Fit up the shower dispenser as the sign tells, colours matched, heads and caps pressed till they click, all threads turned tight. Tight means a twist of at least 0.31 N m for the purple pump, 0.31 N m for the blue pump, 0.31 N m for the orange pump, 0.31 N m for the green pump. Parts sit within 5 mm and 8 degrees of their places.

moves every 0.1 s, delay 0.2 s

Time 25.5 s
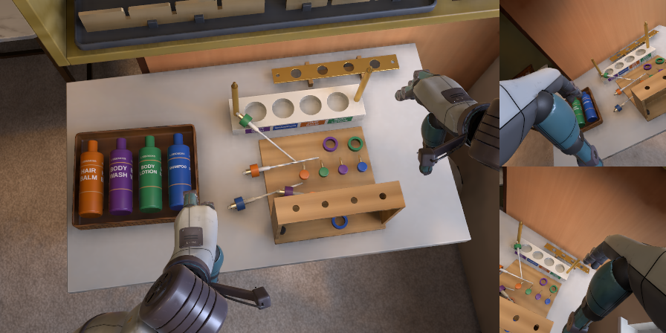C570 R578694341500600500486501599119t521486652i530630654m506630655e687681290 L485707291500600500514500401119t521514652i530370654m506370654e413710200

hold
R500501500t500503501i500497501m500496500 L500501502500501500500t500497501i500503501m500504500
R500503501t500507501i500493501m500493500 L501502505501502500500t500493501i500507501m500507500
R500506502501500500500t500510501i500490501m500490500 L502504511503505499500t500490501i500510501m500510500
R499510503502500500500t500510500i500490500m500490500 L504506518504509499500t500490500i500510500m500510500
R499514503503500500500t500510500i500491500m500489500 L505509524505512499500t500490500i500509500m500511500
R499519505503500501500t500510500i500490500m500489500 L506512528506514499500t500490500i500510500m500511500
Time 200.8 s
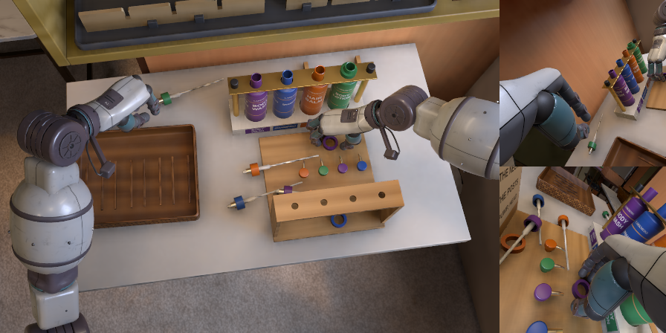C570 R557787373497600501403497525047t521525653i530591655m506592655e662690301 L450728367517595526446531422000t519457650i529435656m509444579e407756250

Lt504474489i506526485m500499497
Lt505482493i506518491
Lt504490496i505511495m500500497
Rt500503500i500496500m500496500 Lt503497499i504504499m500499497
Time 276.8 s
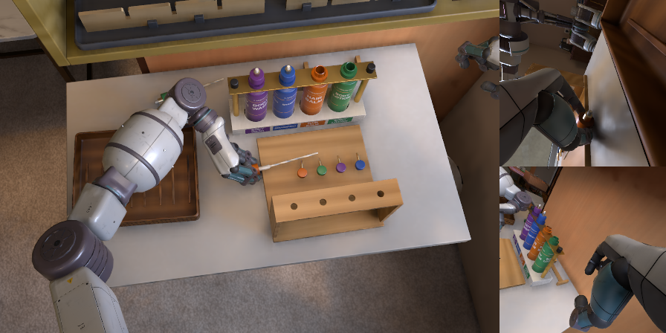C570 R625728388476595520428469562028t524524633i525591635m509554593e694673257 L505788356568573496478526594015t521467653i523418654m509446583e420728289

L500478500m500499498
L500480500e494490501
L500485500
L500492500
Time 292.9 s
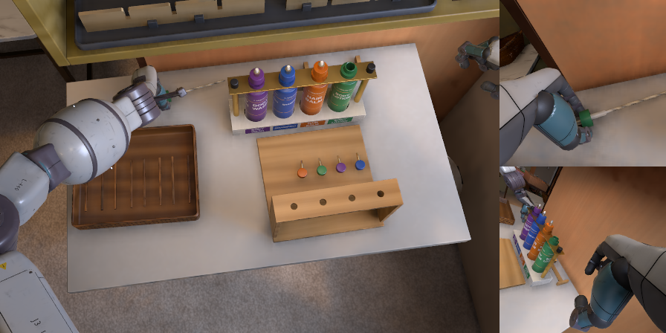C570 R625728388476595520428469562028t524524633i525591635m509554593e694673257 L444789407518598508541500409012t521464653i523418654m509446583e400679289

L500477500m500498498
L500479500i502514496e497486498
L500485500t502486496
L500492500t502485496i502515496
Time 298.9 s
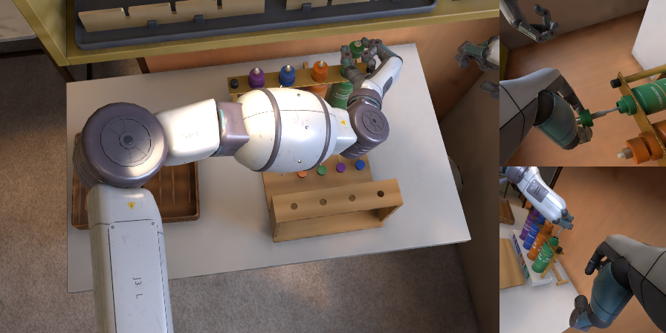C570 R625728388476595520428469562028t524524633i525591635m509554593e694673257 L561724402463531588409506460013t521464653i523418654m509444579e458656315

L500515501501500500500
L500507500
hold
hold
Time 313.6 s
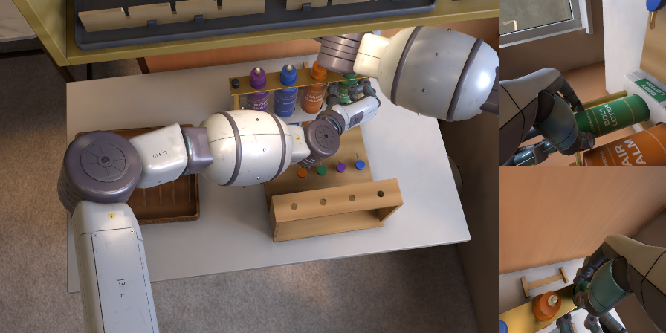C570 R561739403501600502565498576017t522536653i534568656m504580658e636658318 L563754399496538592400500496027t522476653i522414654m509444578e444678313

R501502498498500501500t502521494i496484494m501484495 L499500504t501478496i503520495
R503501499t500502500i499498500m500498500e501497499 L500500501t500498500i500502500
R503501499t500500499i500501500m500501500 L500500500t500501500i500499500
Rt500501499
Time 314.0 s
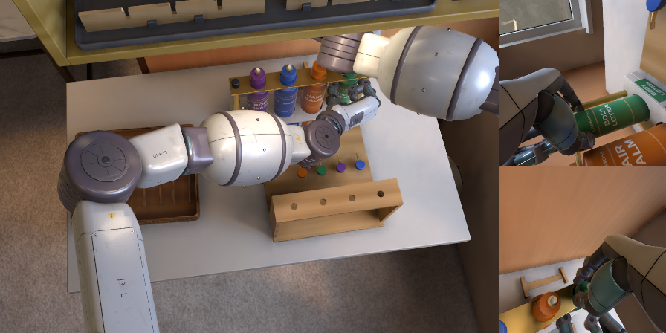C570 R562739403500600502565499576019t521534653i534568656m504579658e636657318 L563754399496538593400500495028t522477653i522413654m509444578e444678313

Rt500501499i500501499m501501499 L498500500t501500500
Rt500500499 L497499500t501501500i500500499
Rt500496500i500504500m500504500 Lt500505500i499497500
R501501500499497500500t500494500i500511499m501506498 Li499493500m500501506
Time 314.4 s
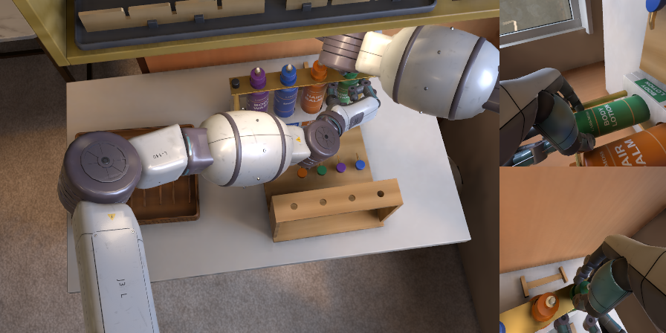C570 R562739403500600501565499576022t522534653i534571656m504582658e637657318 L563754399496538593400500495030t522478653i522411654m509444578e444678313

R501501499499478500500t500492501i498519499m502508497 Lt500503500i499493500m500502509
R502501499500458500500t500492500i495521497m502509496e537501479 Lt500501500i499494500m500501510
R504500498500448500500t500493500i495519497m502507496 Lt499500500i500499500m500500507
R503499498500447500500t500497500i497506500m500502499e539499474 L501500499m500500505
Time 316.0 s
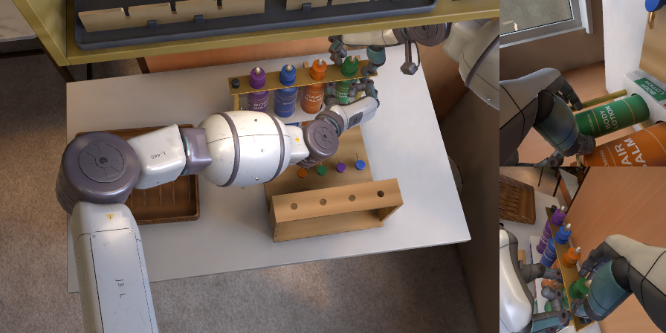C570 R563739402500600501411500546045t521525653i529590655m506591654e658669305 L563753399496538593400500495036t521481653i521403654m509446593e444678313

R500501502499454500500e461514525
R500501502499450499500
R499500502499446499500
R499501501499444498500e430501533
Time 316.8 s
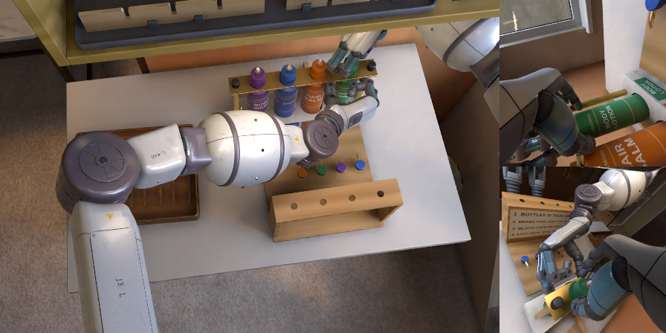C570 R563739404498600500433499426045t521525653i529590655m506591654e621678325 L562753399496538593400500495036t521481653i521403654m509446593e444678313

hold
hold
hold
hold
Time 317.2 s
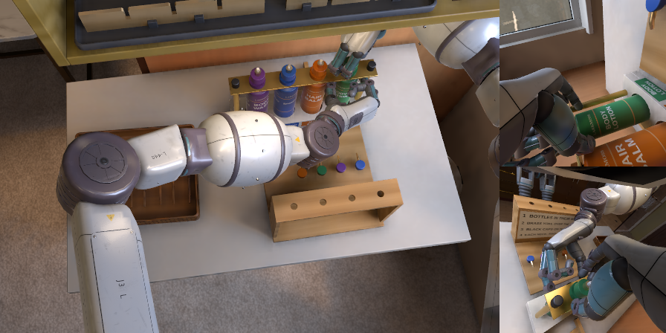C570 R564739403500600500433500426045t521525653i529590655m506591654e620678326 L563753399496537593400500495036t521481653i521403654m509446593e444678313

R500500500 L499500500
hold
hold
hold
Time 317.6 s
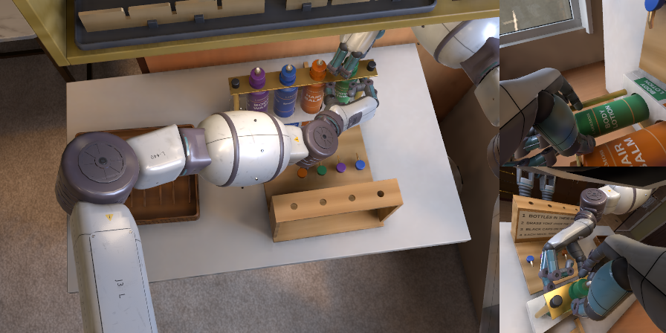C570 R563739403500600500433500426045t521525653i529590655m506591654e619678326 L562753399496538593400500495036t521481653i521403654m509446593e443678313

R499501501i500499500 Lt501499500
R498500501t500503500i500496500m500496500 Lt501500500
Rt500504500i500495500 Lt501491499i501509499m500500499
Rt500504500i500495500m500496500 Lt502479497i503521497m500500496
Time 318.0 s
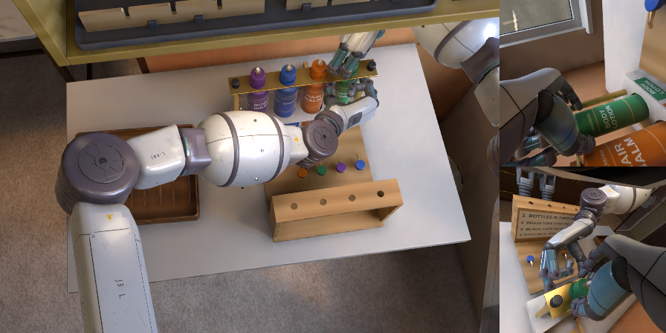C570 R563739404500600500433500426043t521526653i529589655m506590654e619678326 L562753399496538593400500495036t521480653i521403654m509446593e443678313

Rt500504500i500495500m500496500 L499500503500501500500t502467492i504532493
Rt500503500i500495500m500496500 L498501506500502500500t499506501i499494501m500500502
R500501500t500503500i500495500m500496500 L497501508500503500500t499509501i499492501m500500503
Rt500504500i500495500m500496500 L497501509500503500500t499510501i499491501
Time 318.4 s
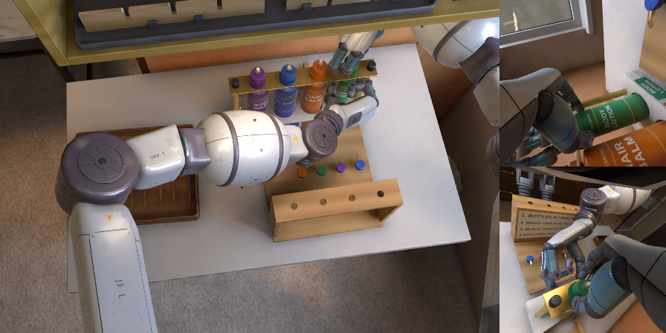C570 R563739404500600500433500426032t522531653i529582655m506584654e619678326 L562753399497538593400500497022t522472652i522412654m509446590e443678313

Rt500499500i500495500m500496500 L498500507i499496501m499500501
Ri501500500m500496500 L498500504500501500500i500501500
Rt500508499i500496499m500499500 Lm500500501
Rt502524494i500488496m500496498
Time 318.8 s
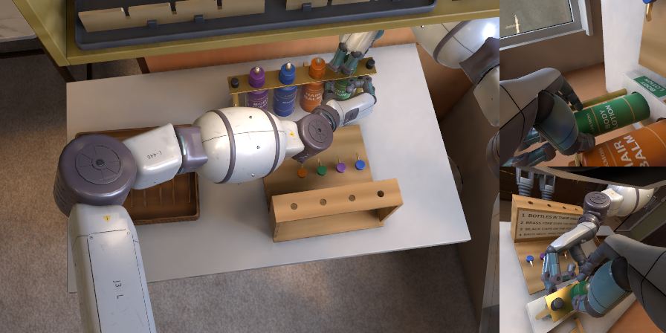C570 R563739404500600500433500426028t521530653i530578655m506580654e619678326 L562753401499538593400500500033t522479653i521404655m508446592e442679313

Rt503528492i499484494m500494497
hold
R500500500t502525492i499482494m500490496 Lt499502500
Rt502526492
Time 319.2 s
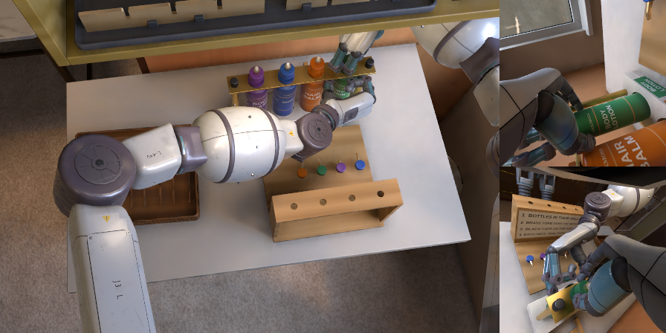C570 R563739404500600500433500426023t522535653i530577654m506581654e619678326 L562753402500538593400500500033t522479653i521406655m509446593e442679312

Rm501490497 Lt499497500i500503500
Lt500495500i501505500
Rt503527491 Lt500495500i501505500
Rt503528490i500482493m501490496 Lt500499500i500501500
Rt503529490i500481493 Lt500486498i501514498m500500498
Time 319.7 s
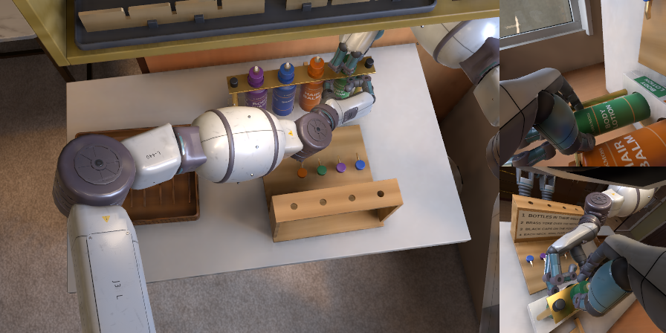C570 R563739404500600500433500426023t521535653i529576654m506580654e619678326 L561753402500537593400500500029t522477653i522408655m509446593e442679312

Lt502472493i504527493m500501496
Rt503530490m500489496 Lt503463489i506536489
Ri499480493 Lm500500496
Rt503531489i499480492 Lt503463489i506537488m500500496
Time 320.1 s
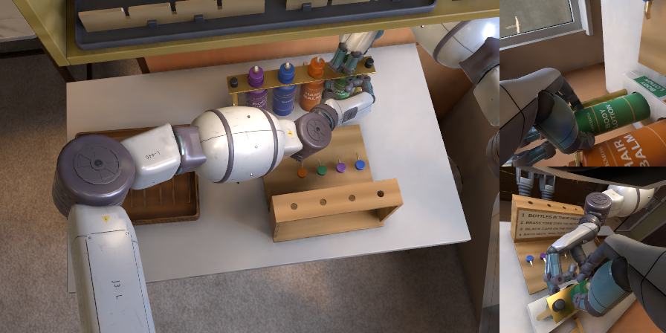C570 R563739404500600500433500426022t522535653i530576654m506580654e619678326 L561753402500537593400500500027t522475653i522410655m509446591e442679312

Rt503532488m501489495 Lm500500496
R500500500500511500500 Lm500500496
R500501499500532500500t503534488i500479492m501488495e542500485
R501501498500549500500t504535487i500478491 Lt503462488m500500496
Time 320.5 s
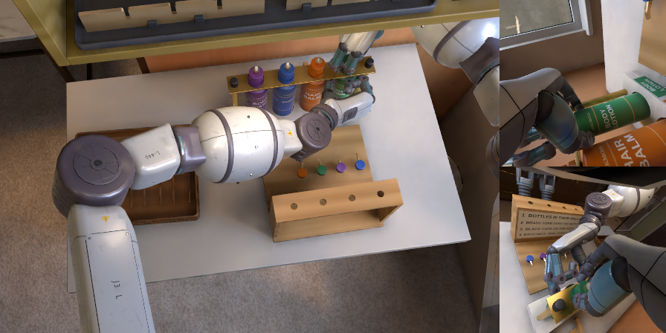C570 R563739404500600500433500426022t521535653i530576654m505580654e619678326 L561753402500537593400500500025t522474653i522410655m509447586e442679312

R503500497501555501500t504535487i499478491m501487495e569496468
R502500498501554502500
R500501499501550502500e551489469 Lm500499498
R499501499501546502500
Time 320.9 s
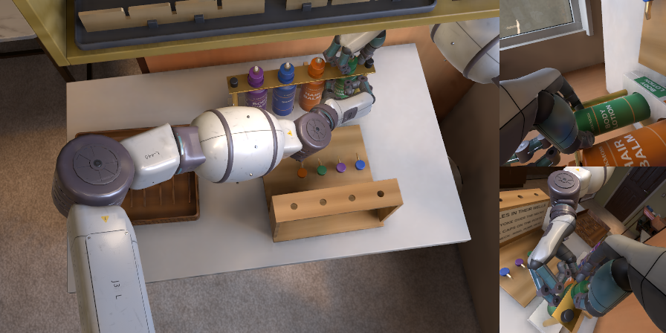C570 R563739403502600500402502482022t521536653i531575654m505580654e644677315 L562753402500537593400500500025t521474653i522410655m509446581e442679312

R500501499501541501500
R501501499501536501500e522481483 Lt504463489m500498499
R501501499501534501500
R501501499501533501500
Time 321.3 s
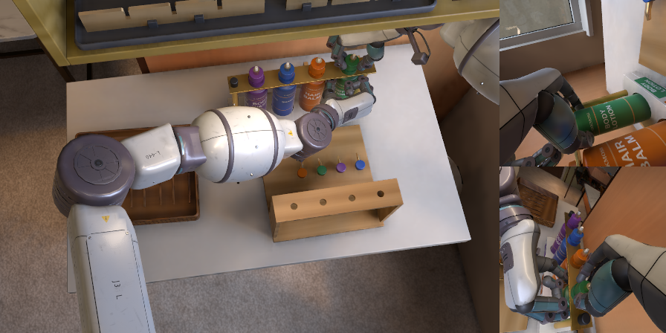C570 R562739403501600499407501536022t520536653i530575654m505580654e654672308 L562753401500538593400500500025t521473653i523410655m509445579e442679312

R501501499501532500500
R500502499500531500500e502488497
R500502499500532500500e502505499
R501502499500535500500e501522501
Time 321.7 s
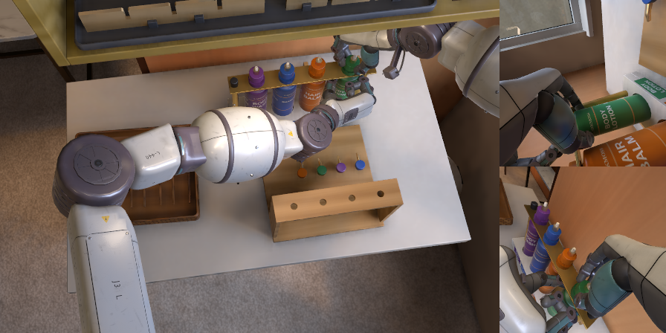C570 R562739403500600500432500573022t520536653i530576654m505581654e659664304 L562753401500538593400500500026t521473653i523410655m509444579e442679312

R501502499500539499500e496533505
R501501499500542499500e488537510
R500502500500548499500t506533487m501485494
R500502499500554499500 Lt505463489
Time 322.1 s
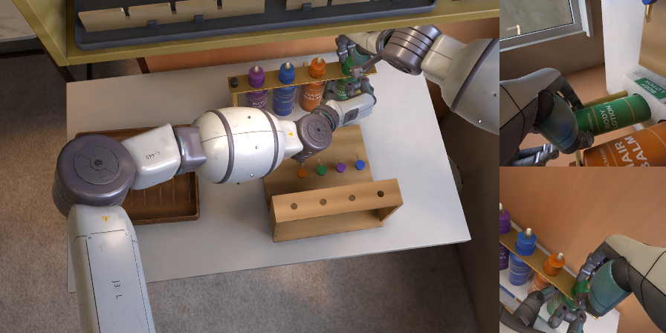C570 R562740403499600500480500598022t520537652i531576654m505582654e657674306 L562753401500538593400500500026t521473653i523410655m509444579e442679312

R499502499500557499500
R499502499500550499500e457498527
R499501498500531498500
Rt504531488i498475490
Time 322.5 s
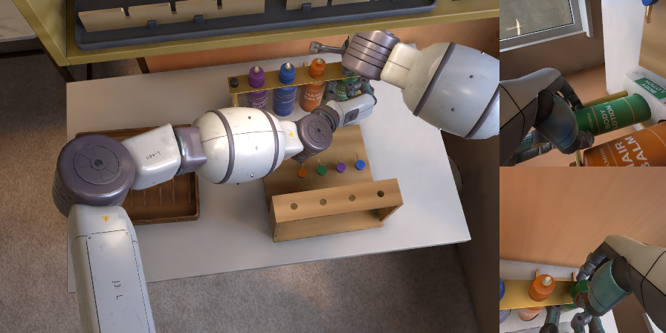C570 R562740403498600500542501591021t522538652i531578654m505582654e647678313 L562753401500538593400500500026t521473653i523410655m509444579e442679312

hold
hold
hold
hold
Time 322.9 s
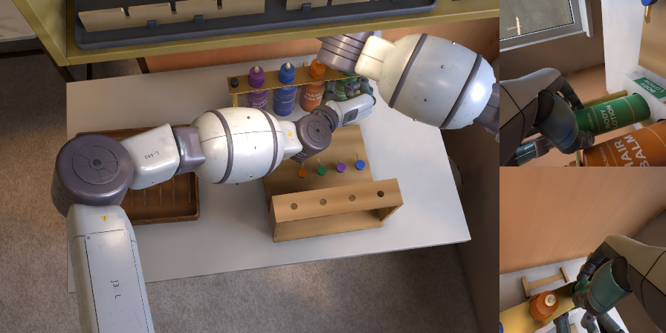C570 R561740404500600501565500576021t524538652i529578654m505581654e640677317 L562753401500538593400500500026t522474653i523410655m509444579e441679312

R499500500t501528490i500476491m502487495
R499500502t500513497i500489497m501494498
Rt500501500i499500500m499500500
Rt500500499i499501500m499501500 L499501504
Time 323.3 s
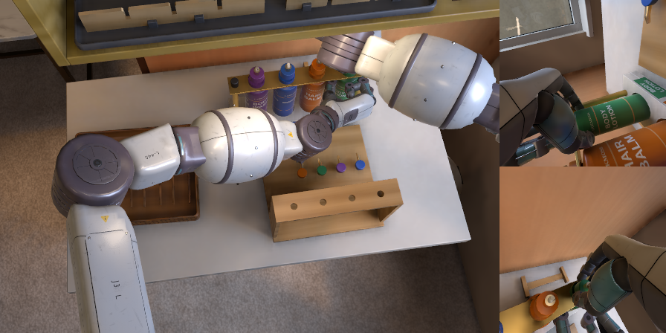C570 R561740404500600501565500576022t524537652i530578654m505581654e639677318 L562753401500538593400500500026t522474653i523410655m509444579e441679312

Ri499501500
R500500500499497500500t500499500m501500500
R500500499499479500500t500498500i500501499m501501499e518496490
R501500499500459500500t499494500i500505499m501505499
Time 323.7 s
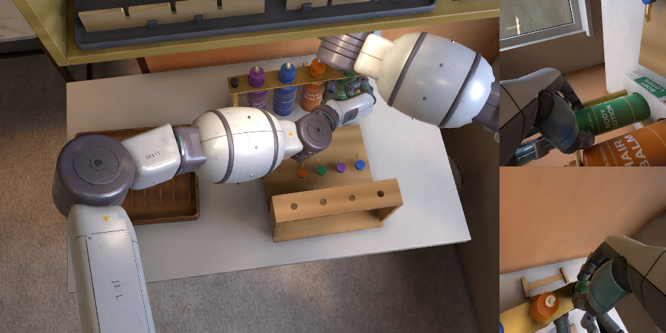C570 R561740404500600500565500576026t524536652i530581655m504583655e639677318 L562753401500538593400500500026t522474653i523410655m509444579e442679312

R503500498500448500500t498491500i500509499m501510499e543497473
R503500498500447501500i500509499m501508500
R502499499500451501500t498496501i500506500m500503501e532494477
R501500500500455501500t499498501i500501501m500499501
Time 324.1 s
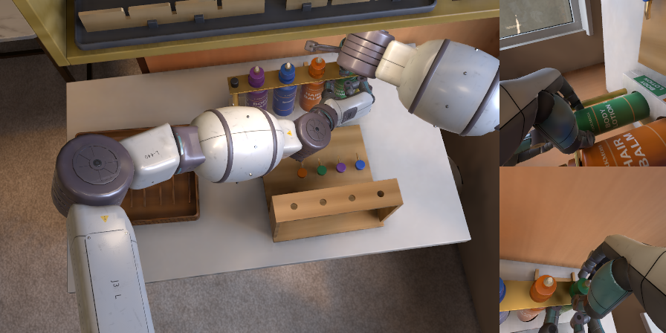C570 R561740404501600499516501599041t523529652i530589654m505590654e653676309 L561753402500537593400500500026t522474653i522410655m509444579e442679312

R500499501501459501500i500498501e515496488
R501499501500462502500
R502499501500464502500
R502500501500465501500
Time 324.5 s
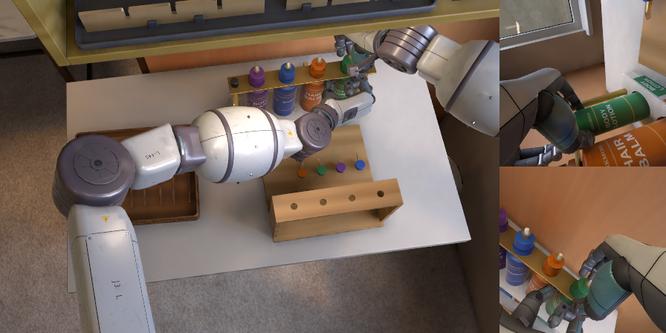C570 R562740403502600500462501592045t522525653i530592655m505591655e658675305 L561753402500537593400500500026t522474653i522410655m509444579e442679312

R502500501500465501500
R501499501500465501500e489520508
R501500502499463500500e482532511
R500500502499459500500e470543517
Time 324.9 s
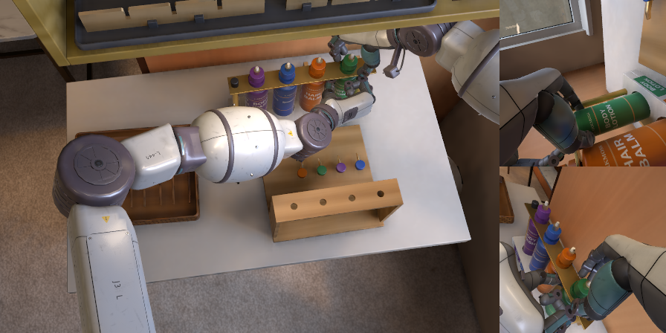C570 R562740403500600500419500559045t522525653i530591655m505591655e658680305 L561753402500537593400500500026t522474653i522410655m509444579e442679312

R501502501499456500500e462539521
R500501501499468500500
R499501500499485500500
R500499500
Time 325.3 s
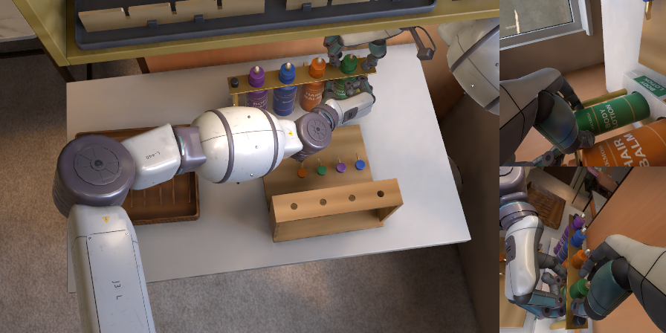C570 R563739404500600501401500513045t522525653i530591655m506591655e649692310 L561753402500537593400500500026t522474653i522410655m509444579e442679312

hold
R501500500
hold
hold
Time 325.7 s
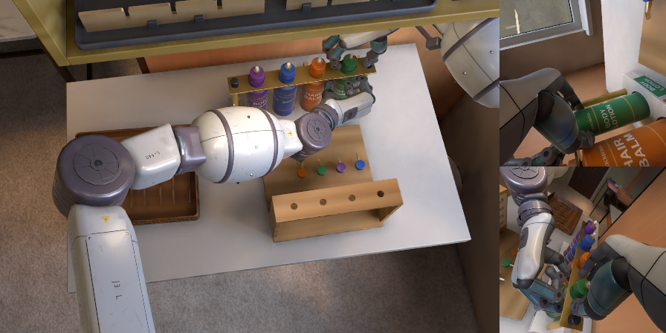C570 R563739404500600500400500500045t522525653i530591655m505591655e645693313 L561753402500537593400500500026t522474653i522410655m509444579e442679312

R500501500
R501501500
hold
hold
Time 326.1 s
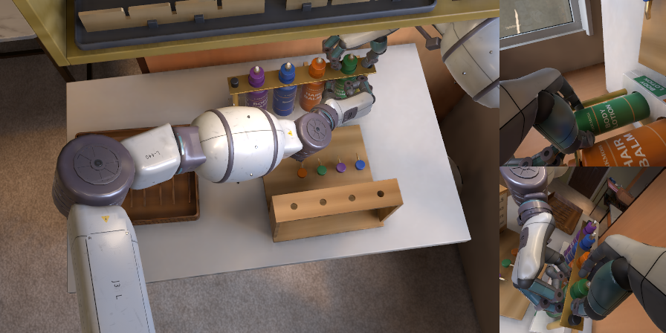C570 R563740404500600500400500500045t522525653i530591655m505591655e645693312 L561753402500537593400500500026t522474653i522410655m509444579e442679312

hold
R500500498t500503500i500496500m500496500
R500500497t500505500i500494500m500494500
R500500497t500505500i500494500m500494500
Rt500505500i500494500m500494500
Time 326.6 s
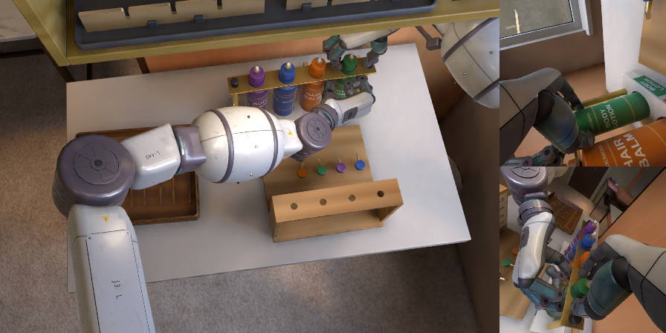C570 R563740404500600500400500500043t522526653i530590655m506590655e645693312 L561753402500537593400500500026t522474653i522410655m509444579e442679312

R500500500t500504500i500494500m500499500
Rt499504500i500494500
Rt499505500i500494500m500501499
R501500500500503500500i500499499
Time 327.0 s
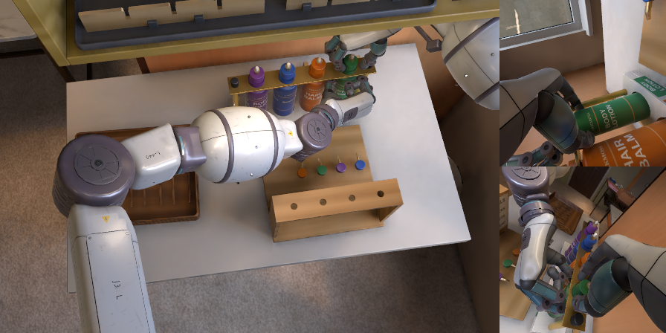C570 R563740403500600500400500500030t522533653i530581655m505585655e646694312 L562753402500537593400500500026t522474653i522410655m509444579e442679312

R501501500500518500500t500505499i500500499
R500501499500534500500t501512497i500488497m501494499
R500500499501541500500t503524492i500478494m501489497e532492479
R500500499501540500500t505534487i499472490m501485495
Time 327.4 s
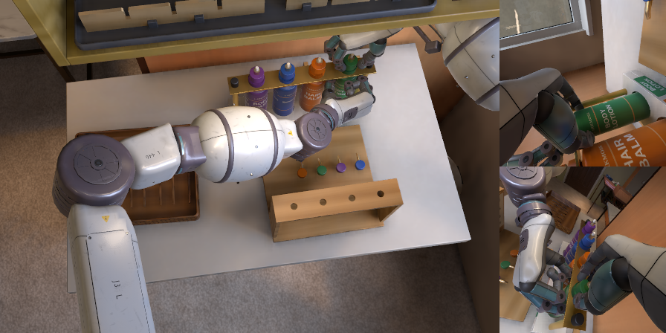C570 R563740403500600500400500509027t521536653i530581655m505586655e648694311 L561753402500537593400500500026t522474653i522410655m509444579e442679312

R500500499501539500500t506534486i499475490
R500501500501539501500t506534486m500486495 Lt506464489
R500501500501539501500e509500492
R501500500501539500500t505533487m501485495
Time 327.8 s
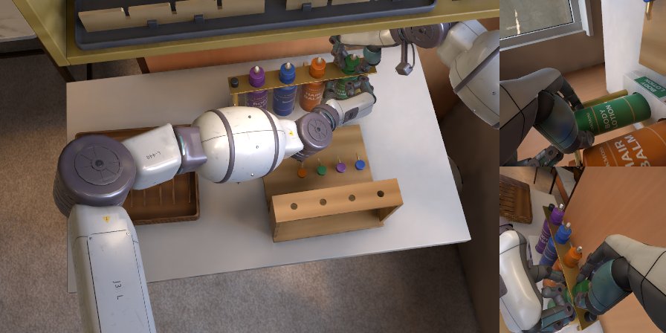C570 R562740402501600499424501565020t520539652i531576654m506584654e659690303 L562753402500537593400500500026t521473653i522410655m509444579e442679313

R501501500500541500500
R500501500500543499500
R500501500500546499500e482501514
R500501501501550499500
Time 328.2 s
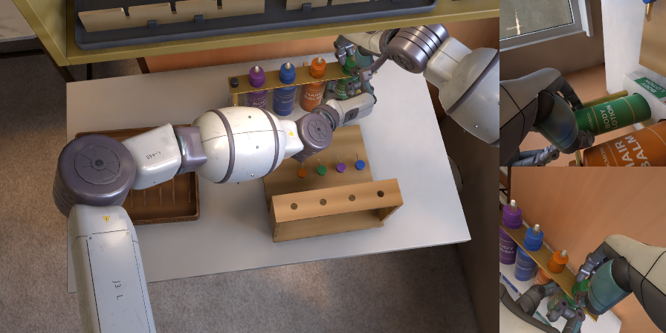C570 R562740402499600499470500595020t521540652i532576654m506584655e658691304 L562753401500537593400500500026t522473653i523410655m509444579e442679312

R501501501500553499500e465503525
R501501500500555499500
R501501499500546498500e460503524
R500501498500526498500
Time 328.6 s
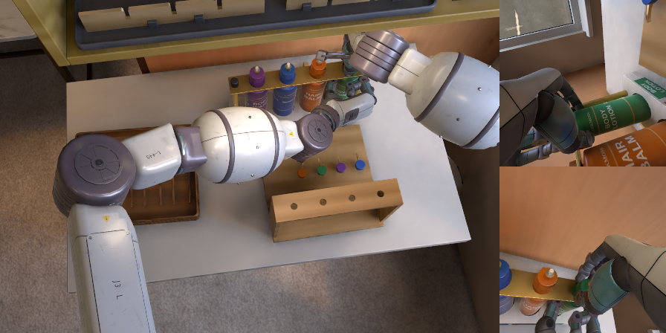C570 R561740403498600500528501596020t522540652i532576654m506585655e649692310 L562753401500538593400500501026t522473653i523410655m509444579e442679312

R501501497499509498500
hold
R502501497
hold
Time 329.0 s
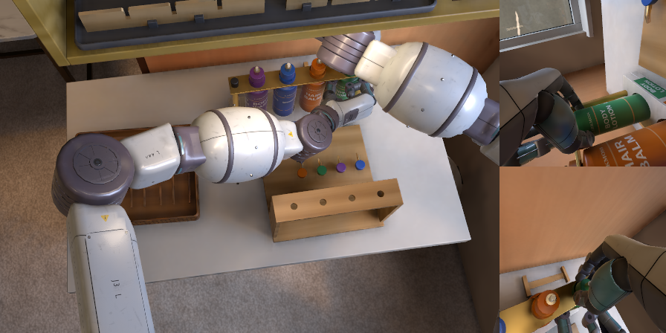C570 R561740404499600501564500576020t522540652i532576655m506585655e639693316 L562753401501538593400500501026t522473653i523410655m509444579e442679312

hold
hold
hold
hold
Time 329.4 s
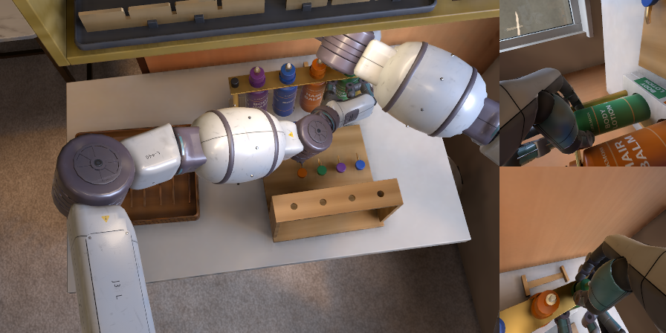C570 R561740403500600500564500576020t522540652i532576655m506585655e638693316 L562753400501538593400500501026t522473653i523410655m509444579e442679312

hold
hold
hold
Rt504532487i497475490m500484494
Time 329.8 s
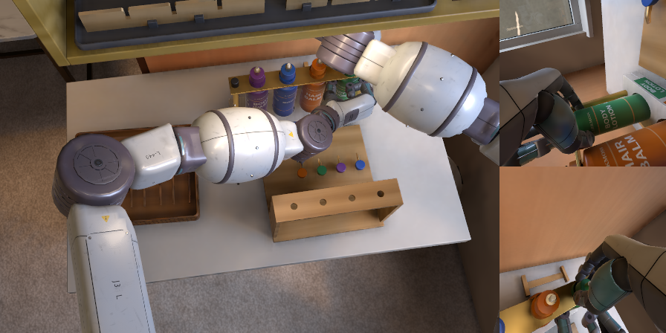C570 R561740403500600500564500576020t523540652i532576655m506585655e638693316 L562753400501538593400500501026t522473653i523410655m509444579e442679312

hold
Rt503526490i497480492m500487495
R500500499t500510497i498492497m501495498
R499500502t499500500i499500500m501501500
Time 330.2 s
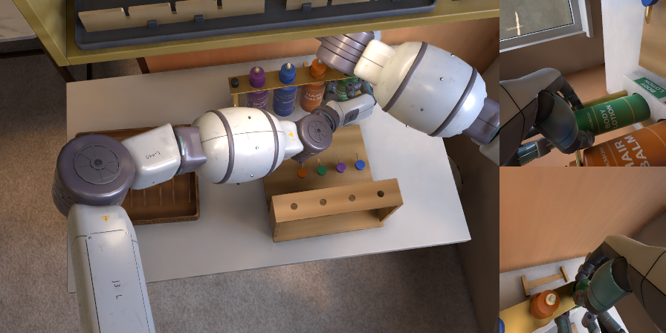C570 R561740403500600500564500576019t524540652i533576655m505584655e638693316 L562753401500538593400500501026t522473653i523410655m509444579e442679312

Rt499499500i500499500
R500500501i500499500m500501500
Rt499500500i500499500m500501500
R501500499500498500500t498498500i500501499m500503500
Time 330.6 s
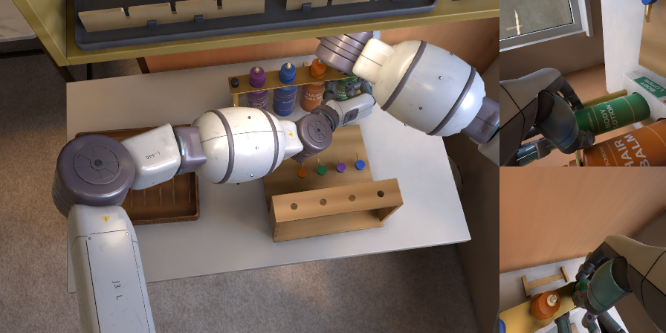C570 R561740404500600500565500576024t524538653i533579655m506586655e638693317 L562753401500538593400500500026t522473653i523410655m509444579e442679312

R501500499500481500500t498492500i499507499m500506500
R502500499500461500500t497487500i499512499m500508500e535495480
R503500499500449500500t499490500i498512499m500505499
R504499498500446500500i497507499m500501499
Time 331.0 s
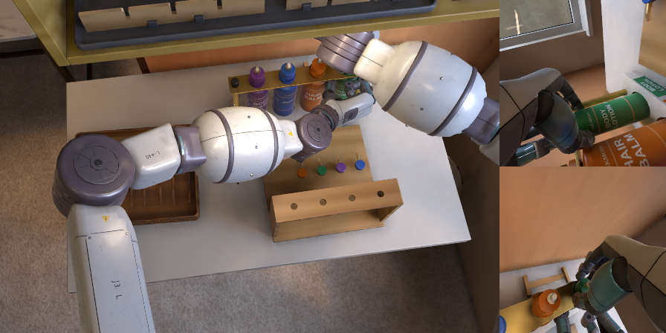C570 R560740404500600500551500586034t522533653i533584655m506591655e644692313 L561753402500537593400500500026t523473653i522410655m509444579e442679312

R502501498500449501500t500499500i498500500e534493477
R501499500500453502500m500498500e527488482
R501499501500457502500m500497500
R501500501500459502500
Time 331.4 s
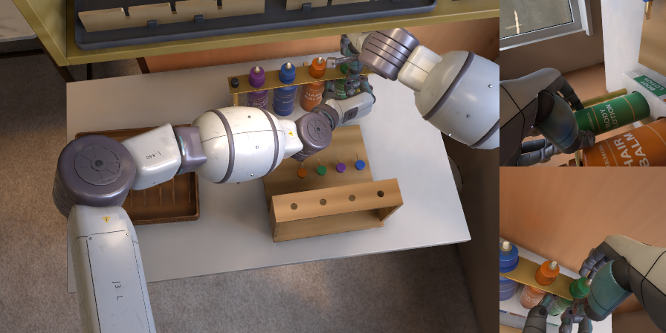C570 R562740403502600499490501600047t522525653i530593654m506594654e655690306 L561753402500537593400500500026t523474653i522410655m509444579e442679312

R501500501500461501500i500499500
R502500502500462501500
R501500501500463501500e491504507
R501500501499462501500
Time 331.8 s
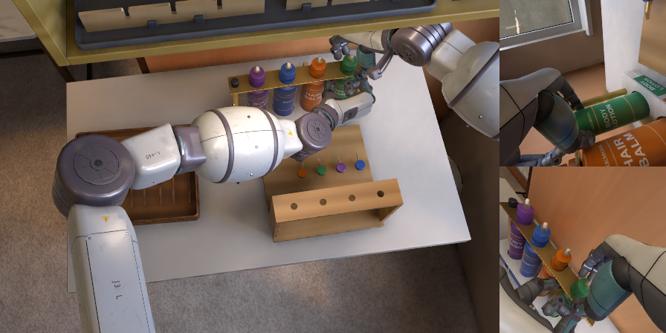C570 R562740403501600500433501574044t522526653i530591654m506591654e658689304 L561753402500537593400500500026t523474653i522410655m509444579e442679312

R500499502499460501500
R500500502499458500500e466523520
R499501502500461500500
R499502500499475500500
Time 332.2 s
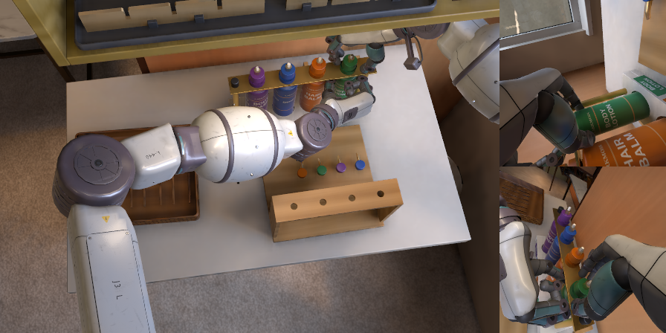C570 R562740404500600500404500529044t522526653i530590654m506591654e650694309 L561753402500537593400500500026t523474653i522410655m509444579e442679312

R500499501
hold
R501500500500500500500
hold
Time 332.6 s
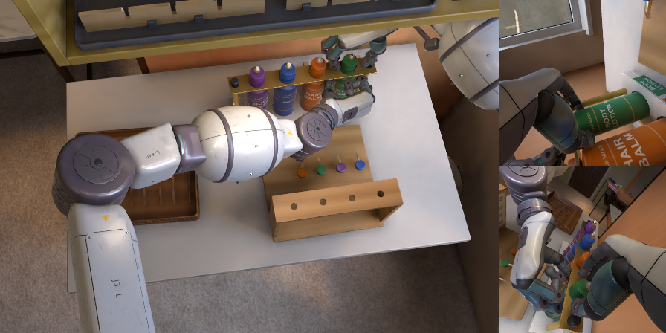C570 R562740404500600500400500500044t522526653i530590654m506591654e644697313 L561753402500537593400500500026t523473653i522410655m509444579e442679313

hold
R500500498t500503500i500497500m500496500
R501500496t500504500i500496500
R502500496i500496500m500495500
